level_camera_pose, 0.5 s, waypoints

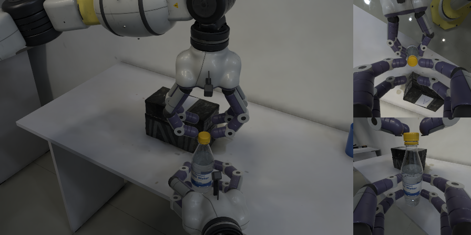R 69 688 708, -10 26 96, 100 0 10, 50, tips 29 -38 234, 29 38 234, -29 39 234, -29 -39 234. L 72 557 741, 0 100 0, -100 0 8, 30, tips 29 29 210, 29 -27 211, -29 -28 210, -29 28 210. Camera 766, 0 57 82, 100 0 0
R517672427490526596600500510050t500500500i500500500m500500500r500500500 L518639435500600500400500508030t500500500i500500500m500500500r500500500

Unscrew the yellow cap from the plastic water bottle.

R517672427490526596600500510036t500518495i500473491m500471490r500528491 L518639435500600500400500508022t500499499i500503500m500510500r500490500
